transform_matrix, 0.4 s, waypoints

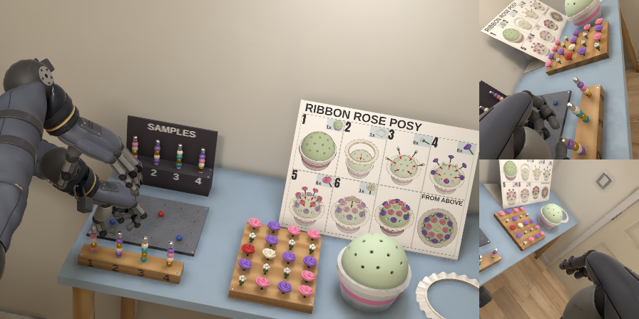R 502 -127 362, 0 0 -100, 100 0 0, 96, tips 15 -12 123, 21 106 124, 4 106 125, -13 107 122, -28 104 102. L 559 69 89, 10 3 -99, -96 -26 -10, 9, tips 18 -30 106, 18 -65 108, 7 -44 74, -9 -41 65, -21 -39 59. Camera 459 -1225 1162, 21 81 -56, 98 -17 11
right matrix: 0.001 1.000 0.000 0.502 1.000 -0.001 0.000 -0.127 0.000 0.000 -1.000 0.362; gripper: 0.096; thumb: 0.015 -0.012 0.123; index: 0.021 0.106 0.124; middle: 0.004 0.106 0.125; ring: -0.013 0.107 0.122; little: -0.028 0.104 0.102
left matrix: 0.263 -0.960 0.100 0.559 -0.965 -0.262 0.028 0.069 0.000 -0.104 -0.995 0.089; gripper: 0.009; thumb: 0.018 -0.030 0.106; index: 0.018 -0.065 0.108; middle: 0.007 -0.044 0.074; ring: -0.009 -0.041 0.065; little: -0.021 -0.039 0.059

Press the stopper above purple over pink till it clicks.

left matrix: 0.264 -0.958 0.112 0.594 -0.964 -0.262 0.031 0.057 0.000 -0.116 -0.993 0.099; gripper: 0.010; thumb: 0.018 -0.029 0.106
